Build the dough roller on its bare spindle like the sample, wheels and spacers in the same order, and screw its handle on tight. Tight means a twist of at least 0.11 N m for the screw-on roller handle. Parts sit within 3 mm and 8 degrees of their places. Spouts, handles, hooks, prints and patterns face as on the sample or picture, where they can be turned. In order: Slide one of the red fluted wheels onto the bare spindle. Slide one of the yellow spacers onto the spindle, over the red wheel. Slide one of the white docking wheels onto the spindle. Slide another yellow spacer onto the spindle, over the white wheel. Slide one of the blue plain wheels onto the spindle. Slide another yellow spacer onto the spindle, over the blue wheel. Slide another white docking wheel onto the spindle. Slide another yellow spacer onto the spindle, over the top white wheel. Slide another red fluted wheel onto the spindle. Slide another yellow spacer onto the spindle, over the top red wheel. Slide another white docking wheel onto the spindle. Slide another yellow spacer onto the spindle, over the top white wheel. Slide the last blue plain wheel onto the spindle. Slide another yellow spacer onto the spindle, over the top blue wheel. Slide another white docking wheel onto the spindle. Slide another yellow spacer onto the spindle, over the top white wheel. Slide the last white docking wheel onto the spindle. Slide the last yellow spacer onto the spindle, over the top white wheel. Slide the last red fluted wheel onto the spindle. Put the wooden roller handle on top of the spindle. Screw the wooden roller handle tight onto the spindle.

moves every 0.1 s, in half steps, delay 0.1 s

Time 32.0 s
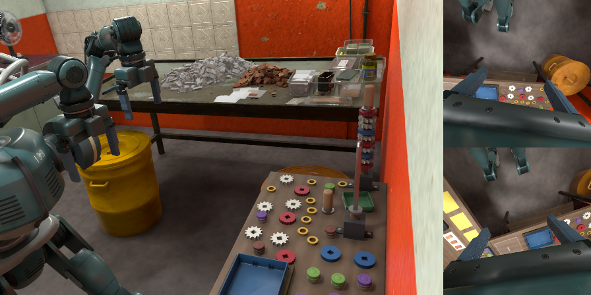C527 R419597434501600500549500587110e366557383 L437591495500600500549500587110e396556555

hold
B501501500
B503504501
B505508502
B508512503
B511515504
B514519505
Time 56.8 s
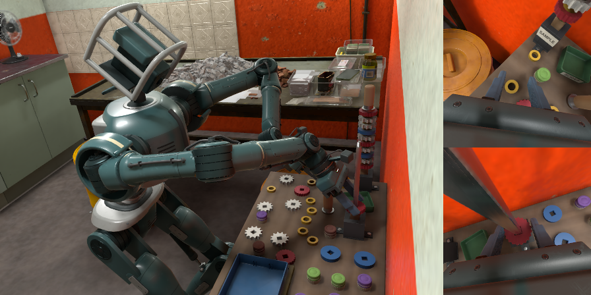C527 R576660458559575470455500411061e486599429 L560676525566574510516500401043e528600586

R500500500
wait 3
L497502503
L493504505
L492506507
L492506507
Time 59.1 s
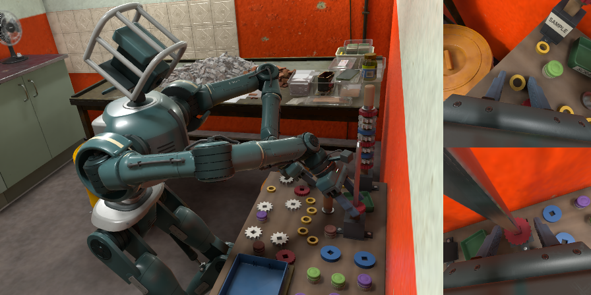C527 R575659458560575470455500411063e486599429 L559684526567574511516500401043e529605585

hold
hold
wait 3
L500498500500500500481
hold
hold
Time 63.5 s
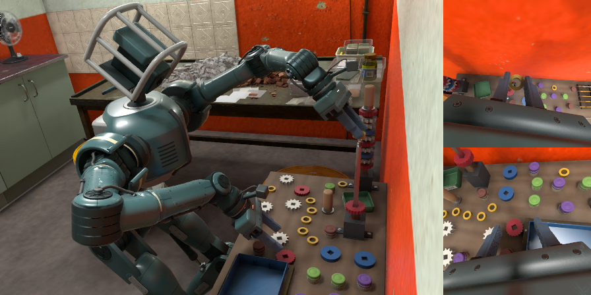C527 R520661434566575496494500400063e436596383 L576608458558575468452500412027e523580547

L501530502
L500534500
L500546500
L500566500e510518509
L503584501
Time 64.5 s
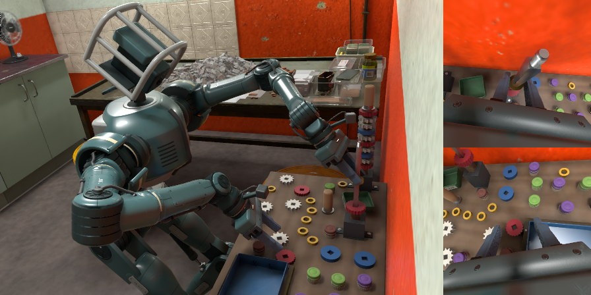C527 R520661434566575496494500400063e436596383 L576649458558575468452500412027e529596549

L500550500
L500528500
L500514500
hold
hold
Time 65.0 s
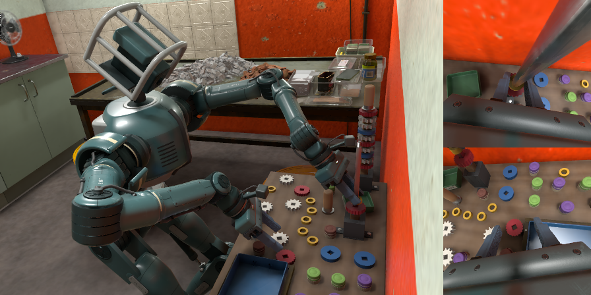C527 R520661434566575496494500400063e436596383 L576657458558575468451500413027e530600548

hold
L500502500
L500506500
L500510500
L500512500e499500498
L500512500e499500498
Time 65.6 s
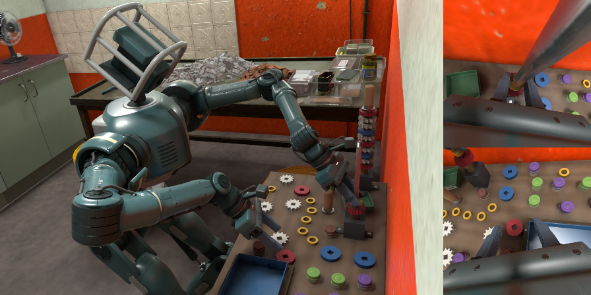C527 R520661434566575496494500400063e436596383 L576659458558574468451500413027e530600548

L500510500e499500498
L499512498498500501500
L499512498
L500500500500500500500
hold
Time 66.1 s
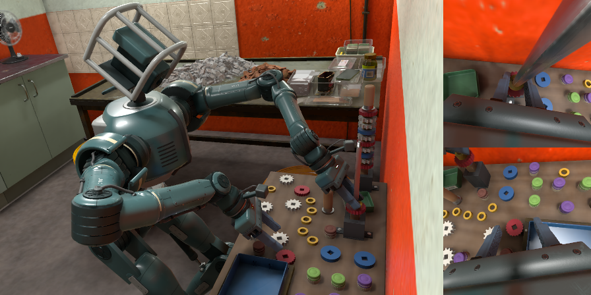C527 R520661434566575496494500400063e436596383 L576660458559574467452500413027e530600548

hold
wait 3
L500500500500500500515
hold
hold
hold
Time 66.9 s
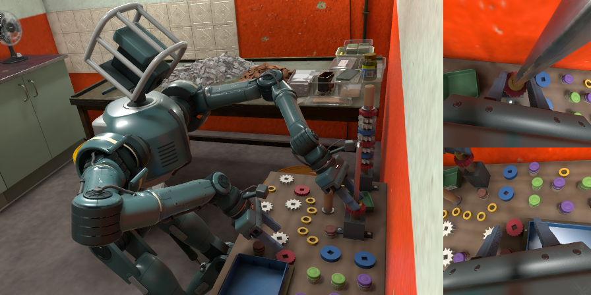C527 R520661434566575496494500400063e436596383 L576660458559574467452500412042e530600548

hold
hold
L481496512
L462494523
L445492536
L434496547500500500522
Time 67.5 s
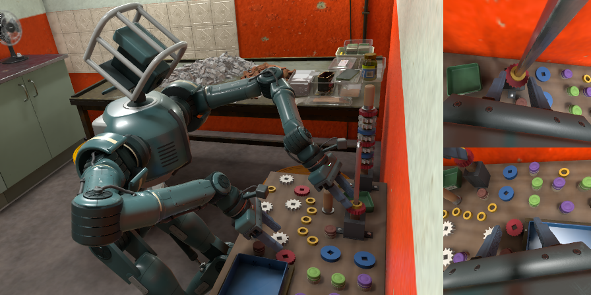C527 R520661434566575496494500400063e436596383 L568659463559574467452500413042e531598553

L430504559e500484551
L430510568502502499500e499486558
L434516573e498492563
L438520573501502502500e497500559
L438526573501502502500e497506559
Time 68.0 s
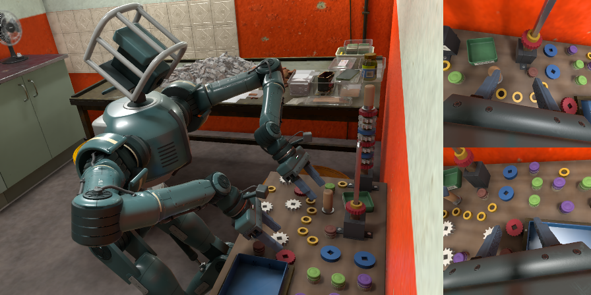C527 R520661434566575496494500400063e436596383 L549661481558574466450500413064e530596569

L442534572e497514553
L453546561
L465556543500502500500
L481552522
L493542509
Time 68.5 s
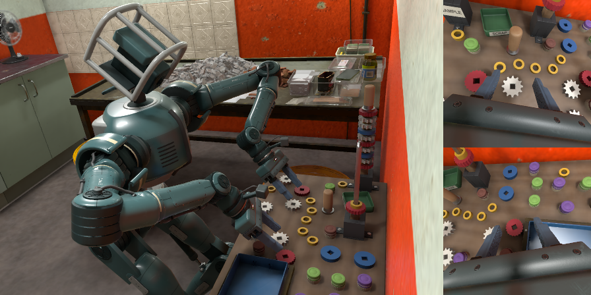C527 R520661434566575496494500400063e436596383 L537674495557574465449500414064e530603579

L499524503
hold
hold
L501522497e503508490
L503540497e504518483
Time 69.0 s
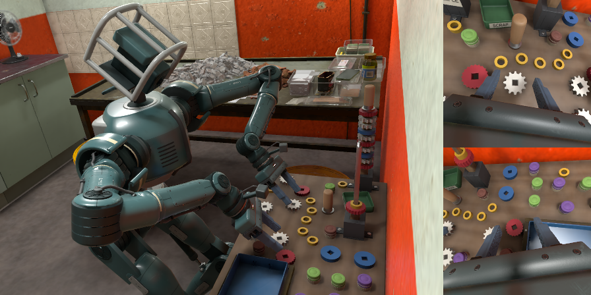C527 R520661434566575496494500400063e436596383 L538678495558574465449500414064e531606578

L501536497e505518490
L499518498e502512495
L498508501
hold
hold
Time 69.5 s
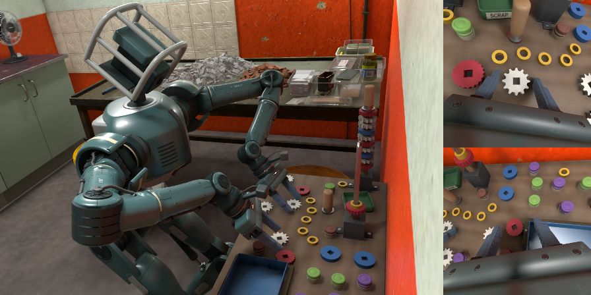C527 R520661434566575496494500400063e436596383 L538683495558574466449500414064e531609576

L500500500500500500482
hold
hold
hold
hold
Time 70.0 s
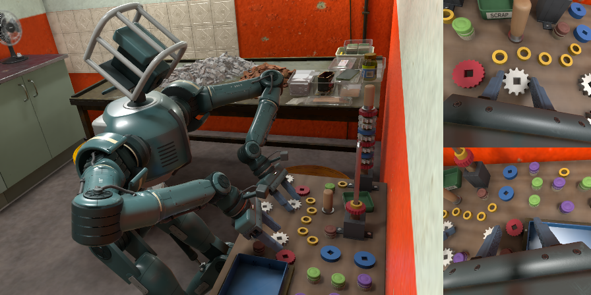C527 R520661434566575496494500400063e436596383 L538683495558574466449500414050e531609576

hold
L500500500500500500495
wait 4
L500482500
L502460499
L506438493
L514422486e491446504
L522412479e489440498
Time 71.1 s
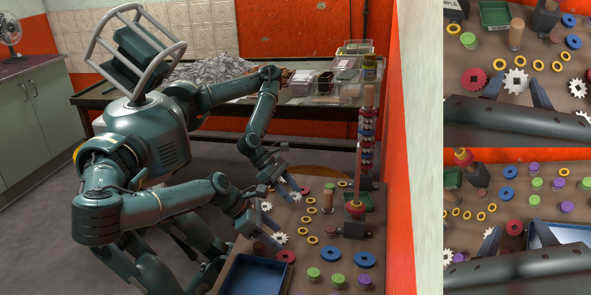C527 R520661434566575496494500400063e436596383 L539671493558574466449500414050e530601578

L528408472e488444496
L532406471e485444495
L533406468e486452492
L532406466e487458488
L533408468e488462485
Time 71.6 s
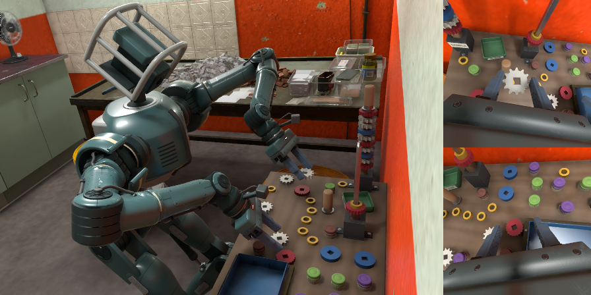C527 R520661434566575496494500400063e436596383 L548645485557574466449500414050e527587576

L535406467500502500500e487464483
L535406467e488466479
L535408467e488468475
L536412465
L544418458
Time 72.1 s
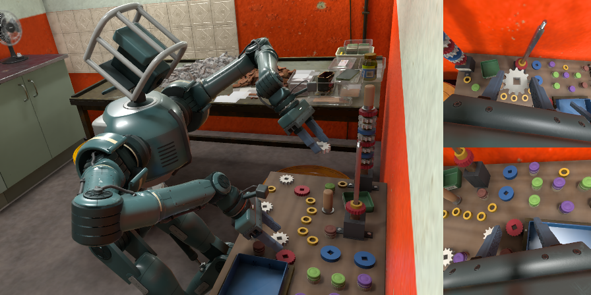C527 R520661434566575496494500400063e436596383 L558619476557575465448500414050e523578570

L552432450
L558454444499502498500
L559474443
L551492455
L535502469
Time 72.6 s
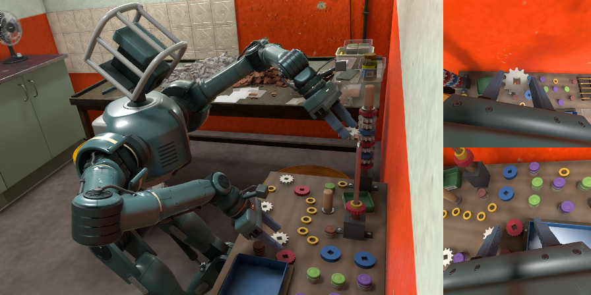C527 R520661434566575496494500400063e436596383 L573608462557575465448500415050e523578553

L518502485
L505502496500500500500
L500500500
hold
hold
L500506496
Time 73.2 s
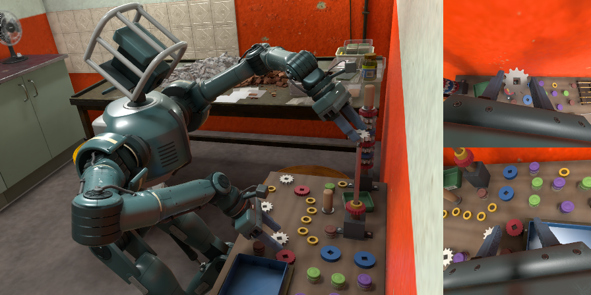C527 R520661434566575496494500400063e436596383 L575609460557574465448500415050e523579550

L503512492
L502520495
L501526497
L500532500
L500538500
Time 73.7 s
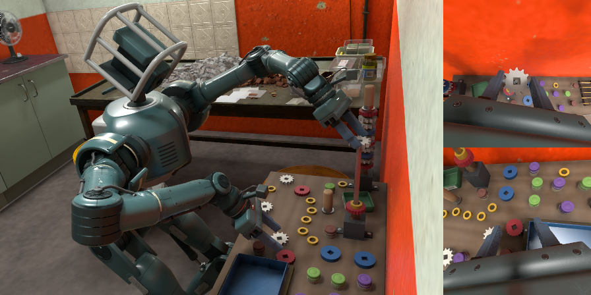C527 R520661434566575496494500400063e436596383 L575615458557574465448500415050e524581550

L501554502
L502572499
L502590499e512528504
L502602499
L502606499
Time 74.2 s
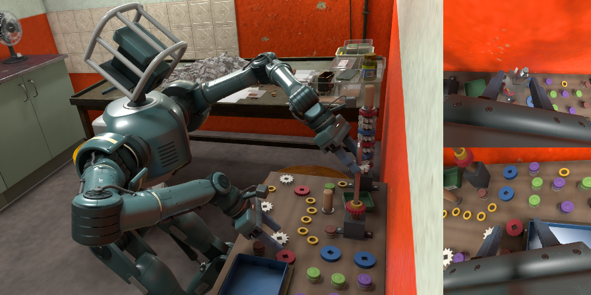C527 R520661434566575496494500400063e436596383 L576636458557574465448500415050e527588551

L500604500
L500586500
L500562500
L500538500
L500518500500500500514
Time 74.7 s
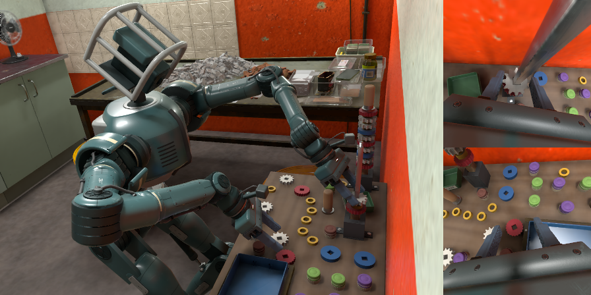C527 R520661434566575496494500400063e436596383 L575657459557574465447500415050e530598550

L500508500
hold
hold
hold
hold
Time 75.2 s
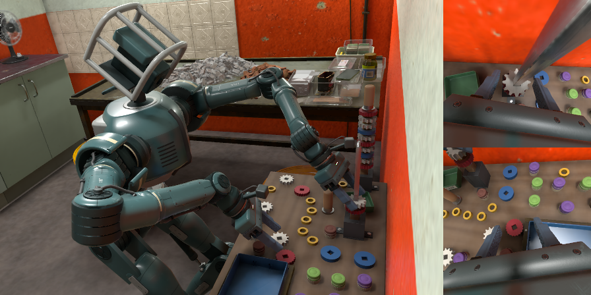C527 R520661434566575496494500400063e436596383 L575658459557574465447500415064e530599549

L483496511
L463492525500502500500e500480528
L446496533500512500500e501478547
L439504536500522500478e503490557
L441514531500530500500e502498561
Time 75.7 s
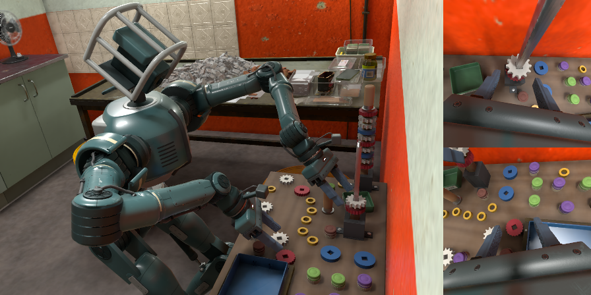C527 R520661434566575496494500400063e436596383 L564657465554574460440500420060e530595559

L450520526500534500500e501504553
L457528521500536500500
L458534520501538502500
L460534519500536500500
L462536519500536500500
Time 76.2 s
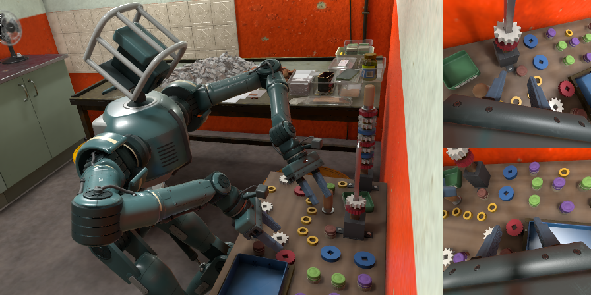C527 R520661434566575496494500400063e436596383 L552665471537574444417500444042e531599573

L463540516500534500500
L465542515500530500500e498510518
L475540512502522499500
L483534506500514500500
L493522503501506502500
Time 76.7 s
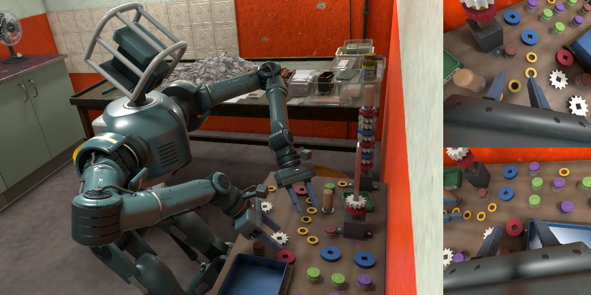C527 R520661434566575496494500400063e436596383 L544675475523574437406500466042e530603578

hold
hold
hold
L500522500
L500540500
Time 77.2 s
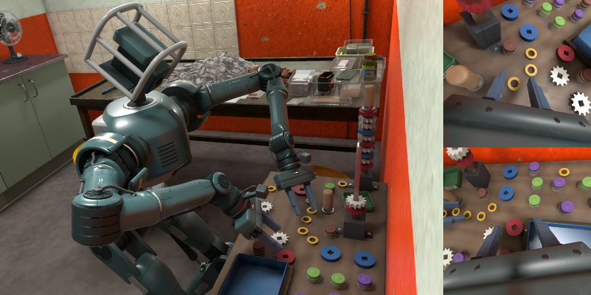C527 R520661434566575496494500400063e436596383 L544678475522575437406500467042e531604577

L500536500
L500520500
hold
L500502500
hold
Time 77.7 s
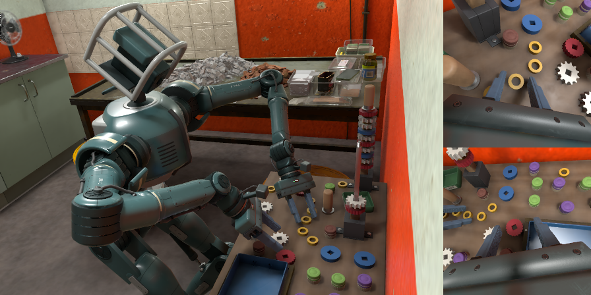C527 R520661434566575496494500400063e436596383 L543684475522575437406500467042e531609577

L500500500500500500482
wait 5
L500500500500500500496
hold
hold
hold
hold
L500482500
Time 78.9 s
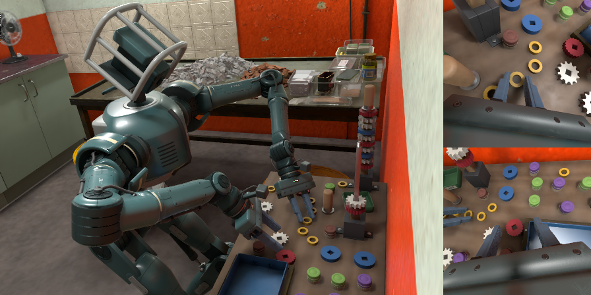C527 R520661434566575496494500400063e436596383 L543683475522575437406500467027e531609577

L500460500e496462506
L504434499e493446503
L509416495e488434502
L516402492e484428502
L520398490e482436503
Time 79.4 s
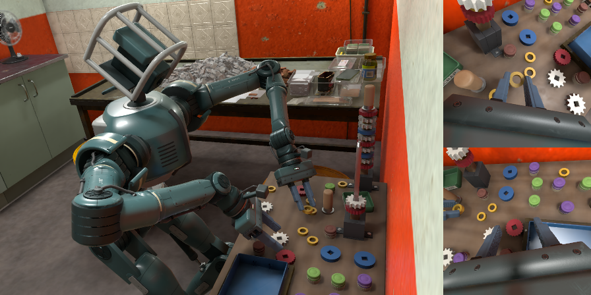C527 R520661434566575496494500400063e436596383 L545667474522574437406500467027e529594578

L521394488500498500500e483446500
L523394487500492500500e484454498
L523396487500488500500e484458493
L524396489500486500500e484460491
L525394488500486500500e484462487
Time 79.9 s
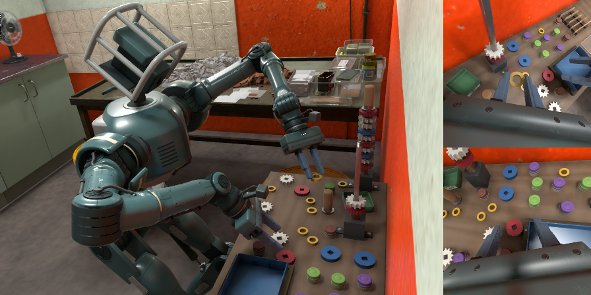C527 R520661434566575496494500400063e436596383 L552638471526574439408500460027e524581577

L529394487500486500500e483462479
L538402481500486500500
L548412475500486500500
L564438467500488500500
L571464462499490498500
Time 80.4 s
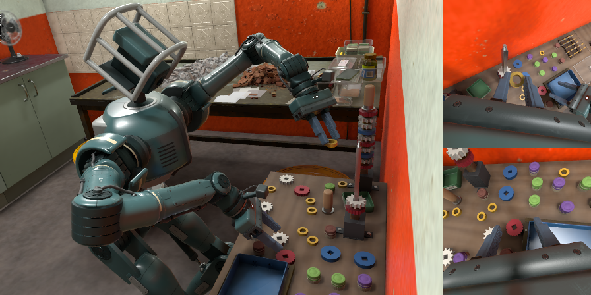C527 R520661434566575496494500400063e436596383 L563611465534575443414500449027e522574566

L562488467499494498500
L545498478
L524502489
hold
L500500500500498500500
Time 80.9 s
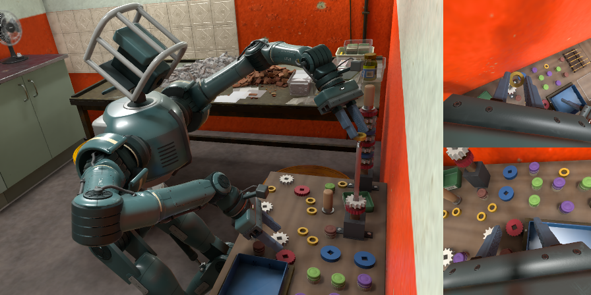C527 R520661434566575496494500400063e436596383 L575609459536575444416500446027e523577557

hold
hold
L499506498
L497512497
L497520499
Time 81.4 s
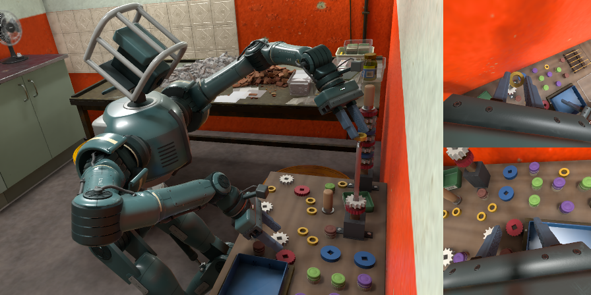C527 R520661434566575496494500400063e436596383 L575610459537575444417500445027e523577557

L500524500
L500530500
L500536500
L500552500
L500568500
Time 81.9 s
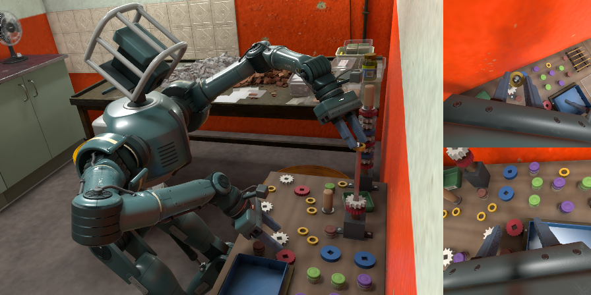C527 R520661434566575496494500400063e436596383 L574618459537575444417500445027e525580559

L503584501e510522505
L503596501e511526502
L502602499e514532497
L500598500e512532493
L499580498
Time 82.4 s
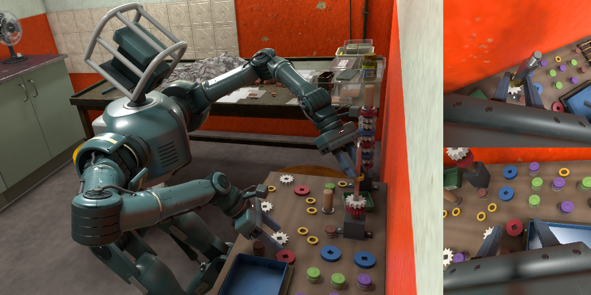C527 R520661434566575496494500400063e436596383 L575643459537575444416500445027e528588558

L499558498
L500536500
L501518502500500500515
L501506502
hold
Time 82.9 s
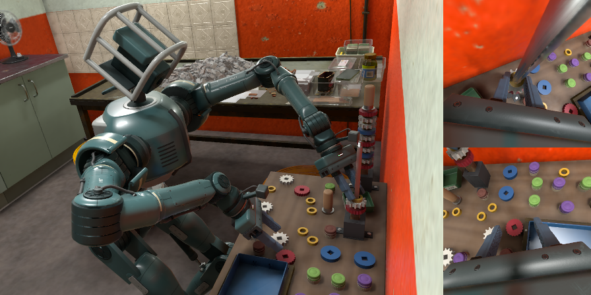C527 R520661434566575496494500400063e436596383 L574655459537575444416500445032e529592557

L502500499
hold
hold
hold
R519504499 L487496518
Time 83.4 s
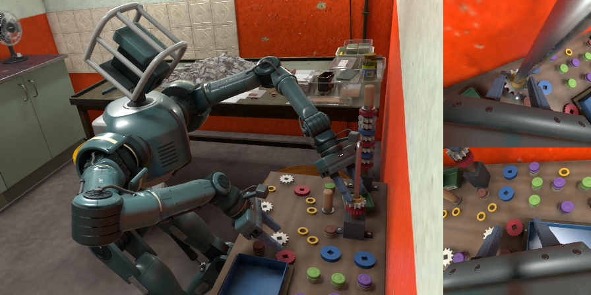C527 R520661434566575496494500400063e436596383 L575655459537575444416500445042e529592557

R542508497500498500500 L475494540500498500500
R563510497 L474496561500490500500
R578512496500496500500e554496522 L479502574500480500500
R586514495e557498525 L493510576500472500500
R590514493499496498500e562502532 L506518571500466500500
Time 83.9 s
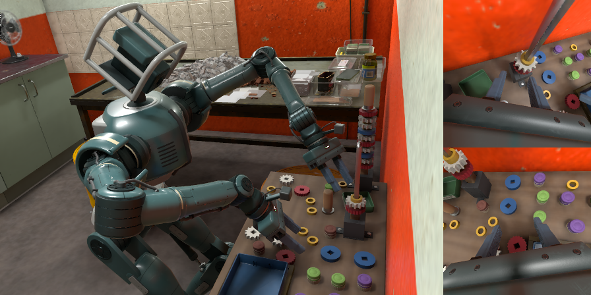C527 R538664434566575498496500400063e448596388 L569655475544574450424500434042e527585570

R592514495499494498500 L514522563500464500500
R592514495 L515522556500464500500e505526530
R594514494499496498500 L519522555501464502500
R592516495499494498500 L520522552499464503500
R585518493e553518544 L519522550500464500500
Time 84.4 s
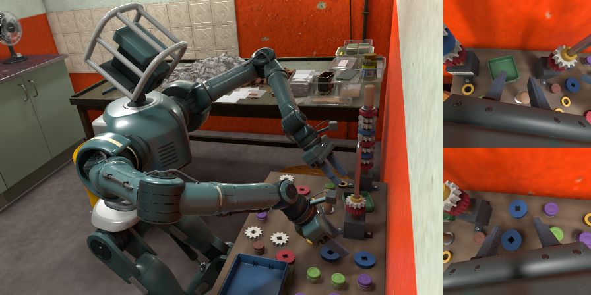C527 R563668432567575501501500400063e465599399 L573661491558575467451500413042e527590577

R575518495500496500500 L519524550500462500500
R552522497 L519522550500464500500
R531524497 L520522552500464500500
R514514497499500498500 L519526555500464500500e503510501
R504504499 L521528556500464500500e503508501
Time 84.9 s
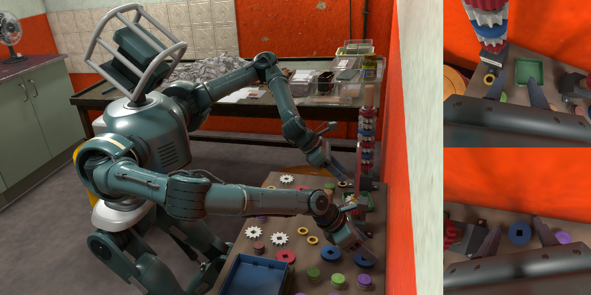C527 R576674432566575502503500400063e473605406 L579667506566574489484500401042e528593579

L521528556500466500500
L521532556500470500500e504528511
L515534544500480500500e505536513
L508530527500488500500e504532511
L504516511
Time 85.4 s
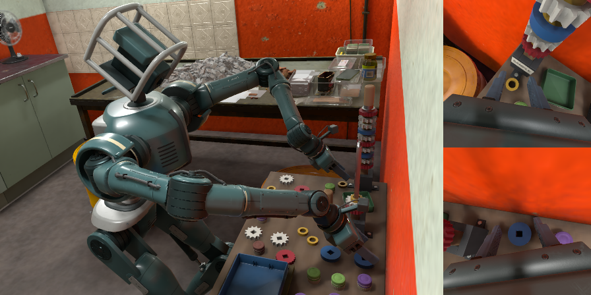C527 R576674432567575502503500400063e473605406 L583676519567574504507500400042e529600581

L501506504
hold
hold
R496510501
R491520504
R493526503
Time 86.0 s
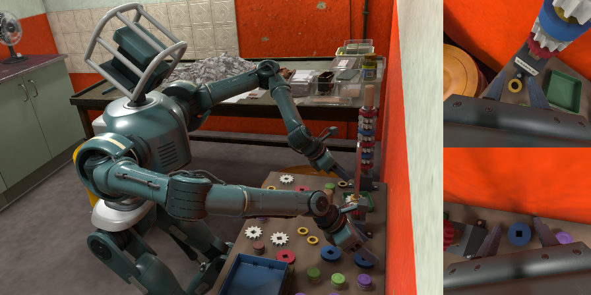C527 R575675432567575502503500400063e473606406 L583676519567574505507500400042e529601581

R498526501
R500520500
R500512500
R500506500
hold
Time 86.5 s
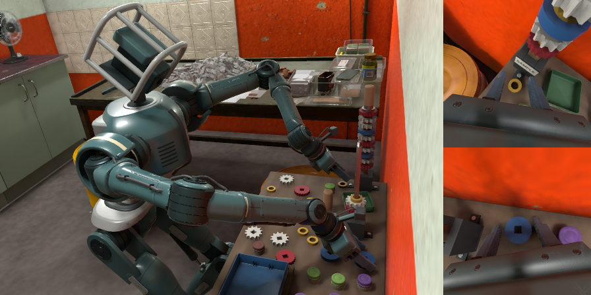C527 R574680432567575502503500400063e474608406 L583676519567574505507500400042e529601581

hold
R500500500500500500481
hold
hold
hold
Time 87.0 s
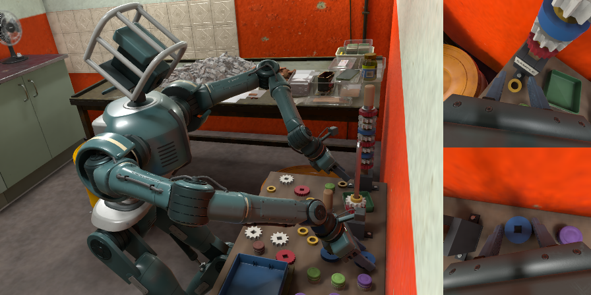C527 R574681432567575502503500400049e474608406 L583676519567574505507500400042e529601581

hold
hold
R500482500500500500494
R498462501
R491440499500502500500 L500500500
R483426500
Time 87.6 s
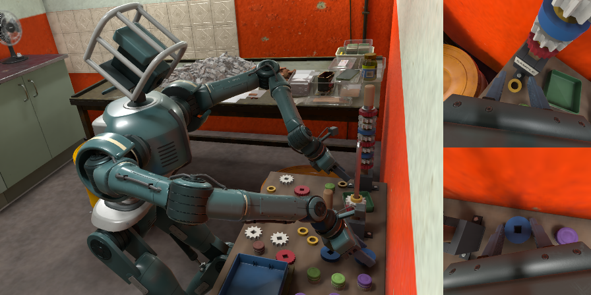C527 R574675432567575502503500400049e472604405 L583676519567574505507500400042e529601581

R472414500500504500500e469444482
R461414500500506500500e463438482
R461412504501506502500
R465410509501506502500
R474408516500506500500
